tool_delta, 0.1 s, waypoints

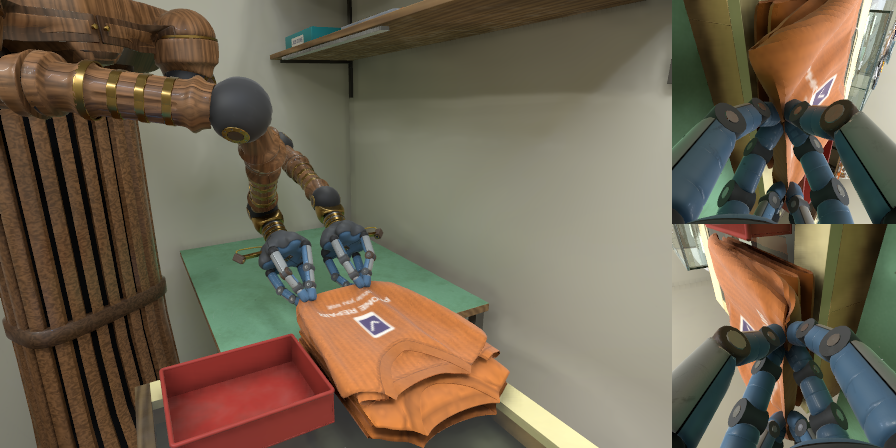R -79 416 867, 43 54 -73, 45 57 69, 5, tips 0 -11 181, 14 2 182, 1 14 182, -10 -1 184. L 46 418 931, 29 54 -79, 82 -56 -8, 5, tips 0 12 180, 12 -5 180, 1 -13 180, -11 3 180. Base. Camera 1377, -1 28 96, 100 3 0

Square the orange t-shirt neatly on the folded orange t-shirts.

R516517501499501500495t500520488i468499480m499470481r532502481 L516484501499499500495t500481488i474505483m499525484r525497483 B500500501
